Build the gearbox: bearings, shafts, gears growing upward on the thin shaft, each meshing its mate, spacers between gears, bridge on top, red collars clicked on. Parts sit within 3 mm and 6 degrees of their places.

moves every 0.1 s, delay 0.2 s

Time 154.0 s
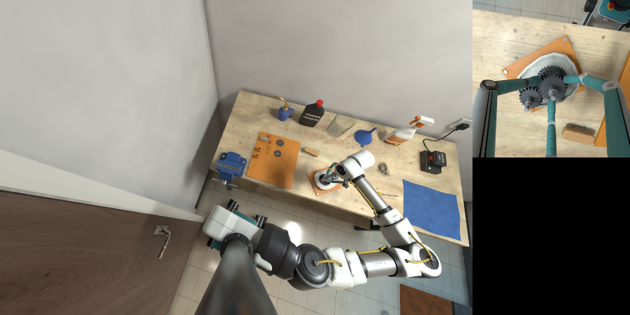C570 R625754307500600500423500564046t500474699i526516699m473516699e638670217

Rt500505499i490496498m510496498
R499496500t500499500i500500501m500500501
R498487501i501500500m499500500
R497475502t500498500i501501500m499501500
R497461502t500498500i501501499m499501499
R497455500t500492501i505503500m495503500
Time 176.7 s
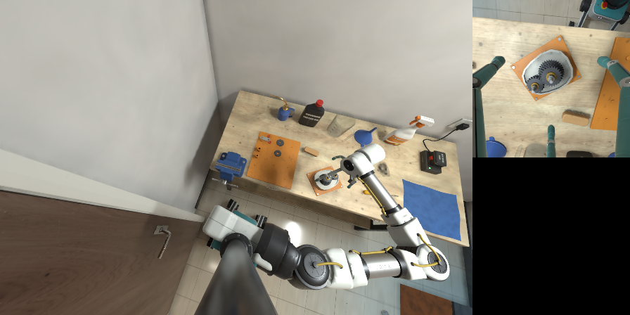C570 R624739308500600500426500567170t500409700i579546700m421546700e638665218

R459495543500511500500t500512500i490494500m510494500
R454498547500512500500t500512500i490494500m510494500e490507554
R453498549500514500500t500512500i489494500m510494500e487506555
R453498549500514500500t500512500i489494500m511494500e484505555
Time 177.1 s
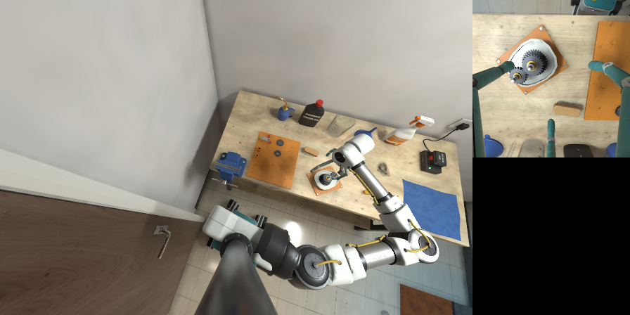C570 R612738321500600500434500575137t500426699i565537699m434538700e636667233

R453499548500515500500t500512500i489494500m511494500e480506556
R453499548500516499500t500512500i489494500m511494500
R453499548500516499500t500512500i489494500m511494500
R453501549501516500500t500511500i490494500m511494500
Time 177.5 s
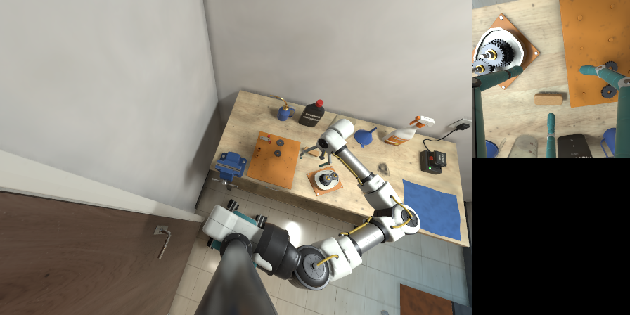C570 R597737337500600499448501586106t500441699i551530699m448530699e630669253

R453504548501516500500t500504500i495497500m505497500
R454510547501516500500t500501500i499499500m501499500
R456516546501515500500t500502500i498499500m502499500e462508546
R459526542501514500500t500507499i493496499m508496499
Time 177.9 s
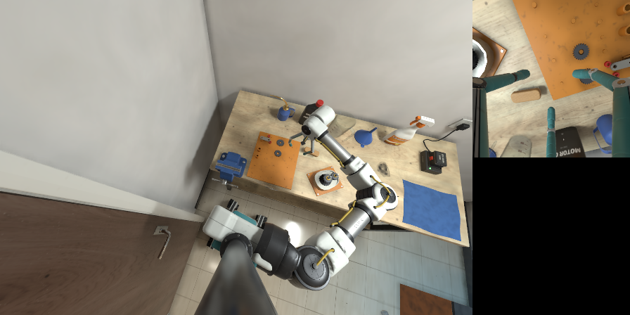C570 R581739354500600499466501594086t500450700i543525699m457525699e618671271

R463535538501514500500t500502500i499499500m502499500
R470545529501513500500
R478550521501511500500
R487546512501508499500
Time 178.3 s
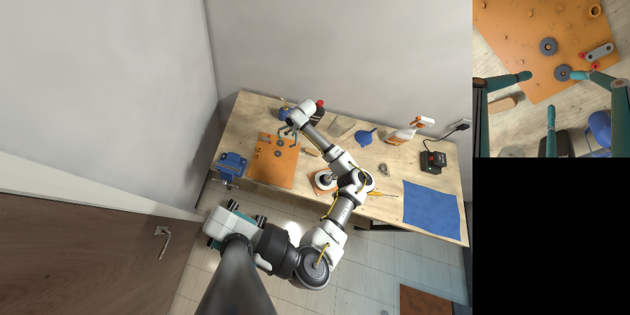C570 R569750367500600499482501598080t500453699i540523699m460523699e605676283

R493536506
R497520502
hold
R499501499
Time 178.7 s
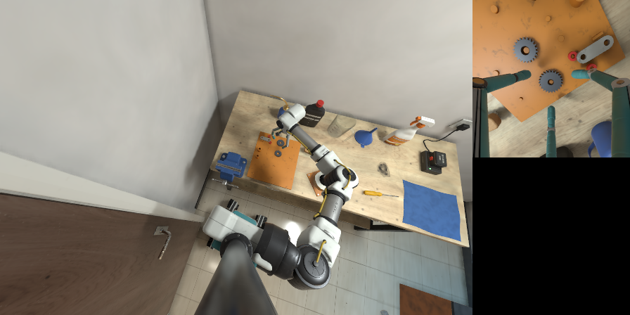C571 R566764370500600499489501599082t500453699i541524699m459524699e600683285

hold
hold
R499506499t500505500i496498500m504497500
R500513498
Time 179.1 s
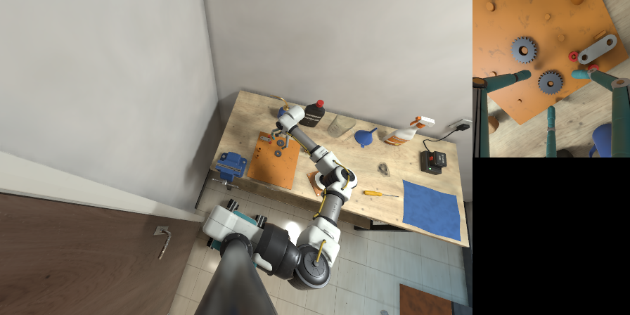C570 R566764370500600500489500599082t500453699i541524699m459524699e600684285

R500514498t500505500i496498500m504497500
R500509499t500505500i496498500m504498500
R499503499t500505500i496498500m504498500
Rt500505500i496497500m504498500
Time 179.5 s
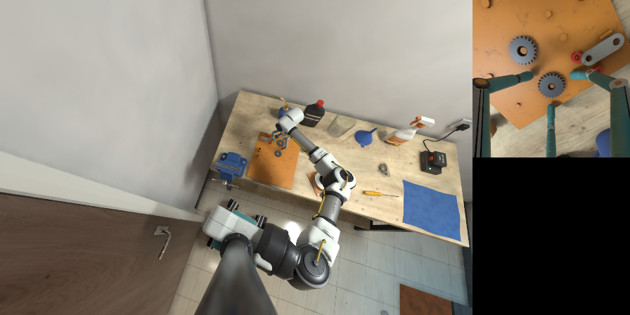C571 R566769370500600500489500599071t500459700i537521699m464521699e599686285

Rt500505500i496497500m504498500
Rt500505500i496497500m504498500
Rt500505500i496498500m504498500
Rt500505500i496498500m504497500
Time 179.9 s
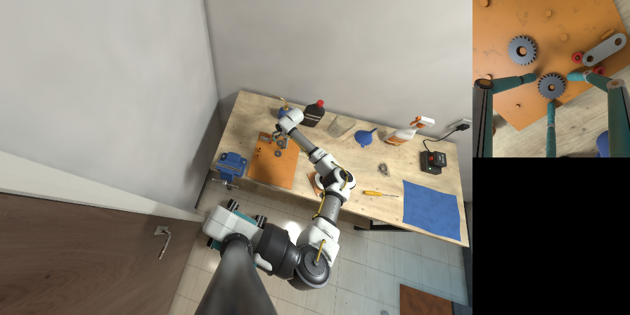C570 R566769370500600500489500599059t500466700i532518699m469518700e599686285

Rt500505500i496498500m504497500
Rt500505500i496498500m504497500
Rt500501500i496498500m505498500
Rt500499500i496498500m501500500
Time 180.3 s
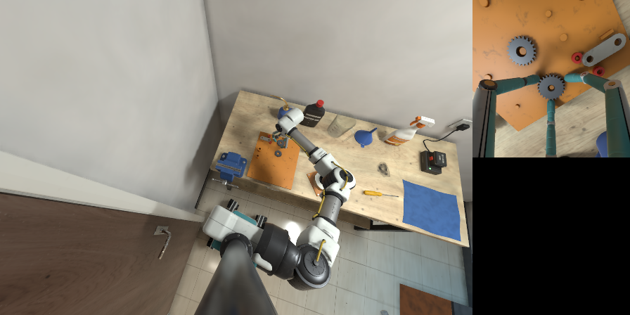C570 R566769370500600500489500599049t500471700i528516699m473515700e599686285

Rt500502499i499499499m502499499
Rt500509498i493496498m508495498
R498498500t500514497i487492497m515491496
R498496500t500516496i483490495m518489495
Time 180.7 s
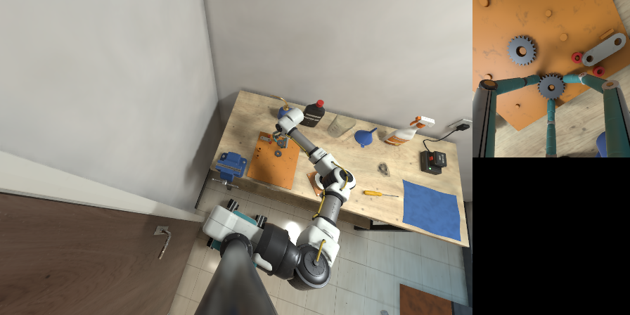C570 R567769370500600500489500599047t500472699i526515699m474515699e599686284

R498494500i484489495m517488495
R499492500m516488495
R499488499e503492501
R500482499500501500500
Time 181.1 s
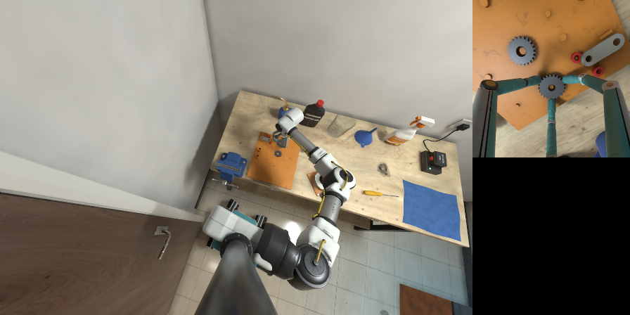C571 R566768370500600500489500599044t500473699i525515699m475515699e599686285

R501468497
R505456494500502500500
R513446487500503500500
R522445479500504500500
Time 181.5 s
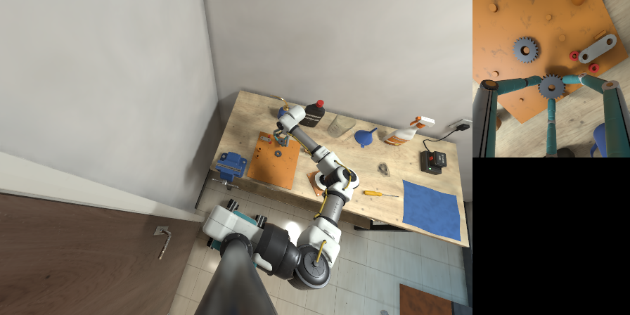C571 R567759369500600500490500599044t500473699i525515699m475515699e602681284

R532452470500506500500m515487495e535478475
R539461464499506500500
R545472459499507500500
R547480457499507500500
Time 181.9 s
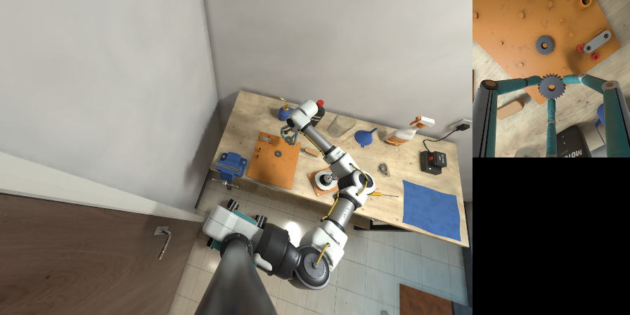C571 R577743361500600501496500600044t500473699i525515699m475515699e613674276

R548488455499507500500
R549494455499507500500i486488496
R549497455500507500500e529495448
R549498455500507500500
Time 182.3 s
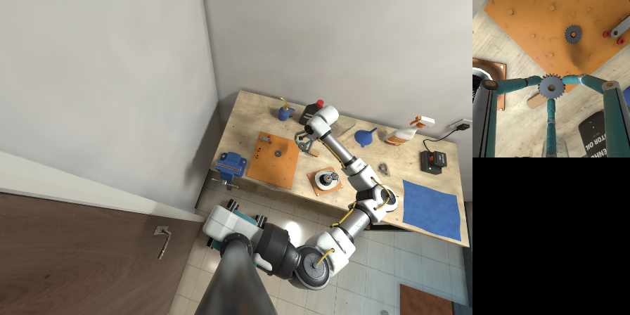C570 R593738347500600500504500600044t500473699i525515699m475515699e625672261

R549498455500507500500
R549498455499507500500
R549498455499507500500
R549499455499506500500
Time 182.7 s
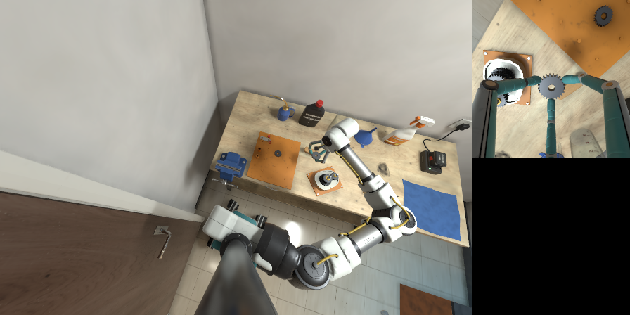C570 R610738332500600500512500599044t500473699i525515699m475515699e633670243

R549499455499506500500m515486495
R547500457500505499500e509490452
R537504465
R526508475500502499500
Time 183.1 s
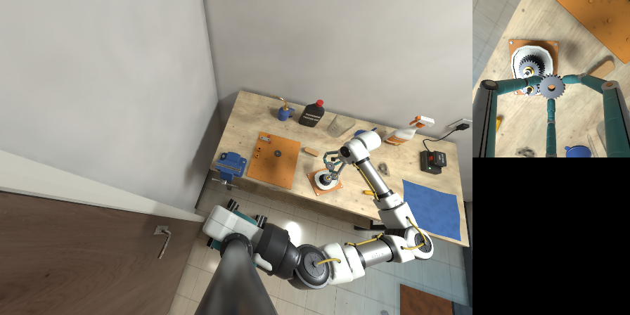C570 R628738317500600500519500598044t500473699i525515699m475514699e637668226

R513507486
R505504494
hold
Ri487488496
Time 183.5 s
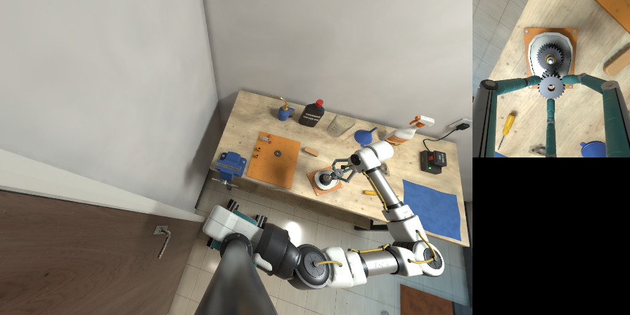C570 R635741311500600500521500598044t500472699i524515699m475514699e638667219

hold
hold
R499503500500505500500
R499507500500509500500
R499511500500510500500
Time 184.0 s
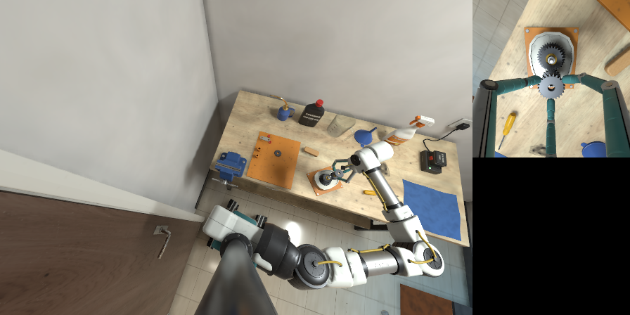C570 R635741311500600500522500598044t500472699i525514699m475514699e638667219

R499512500500508500500
R498512500500505500500
R499512499
R499511499
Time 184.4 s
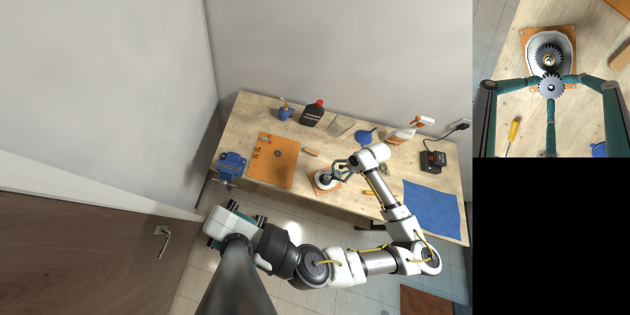C570 R635746311500600500532500595044t500472699i525514699m475514699e638669219

R499510499
R499507500i488487496m515487495
hold
hold
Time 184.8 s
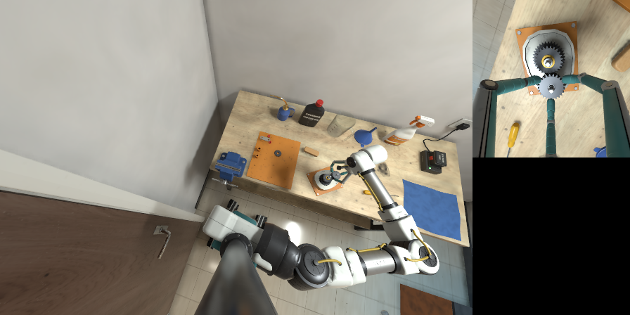C570 R635750311500600500533500595044t500472699i525514699m475514699e637670219

hold
Rt500511498i490491497m510490497
R499496499t500504499i497497499m504497499
R499488499t500499500i501500500m499500500
R498479501i501501500m499501500
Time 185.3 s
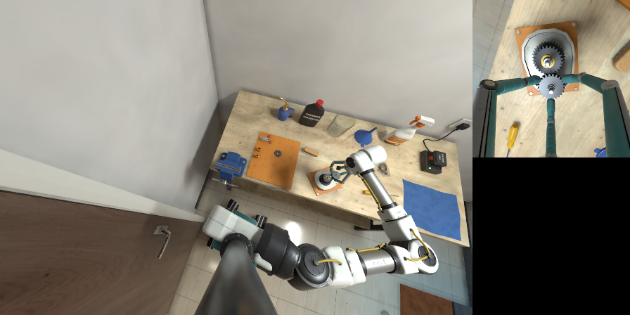C570 R635750311500600500533500595044t500471699i525513699m475514699e637670219

R488470506t500499500i501501500m498501500
R475468512500498500500t500498500i502501500m498501500
R460476520500496500500t500492500i507504500m493504500
R449486527500494500500t500487500i511507500m489507500e496502532
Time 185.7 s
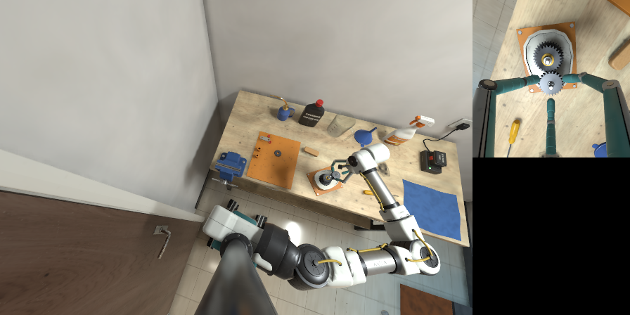C570 R634743312500600500533500595048t500470699i527515699m473515699e637668221

R442495530500493500500t500487500i511507500m489507500e494504537
R440498531500492500500e492505540
R440499531500491500500e490506541
R440499531500490500500
